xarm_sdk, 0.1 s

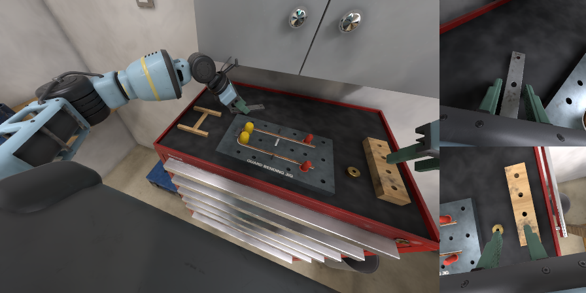R 477 -265 96, 36 0 -93, -1 -100 0, 37. L 647 112 17, 37 -60 -71, -85 -53 1, 37. Base. Camera 186 28 344, 59 23 -77, 37 -93 0
right.set_servo_cartesian([477.1, -265.5, 96.4, -179.8, -20.9, -0.8])
right.set_gripper_position(290)
left.set_servo_cartesian([646.9, 112.4, 16.7, 179.5, -44.6, -57.5])
left.set_gripper_position(287)
base.move(0.0, 0.0, 0.0)

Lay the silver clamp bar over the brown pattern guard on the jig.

right.set_servo_cartesian([476.9, -265.4, 96.5, -179.8, -20.9, -0.8])
left.set_servo_cartesian([646.7, 112.3, 16.9, 179.5, -44.6, -57.6])
left.set_gripper_position(1)
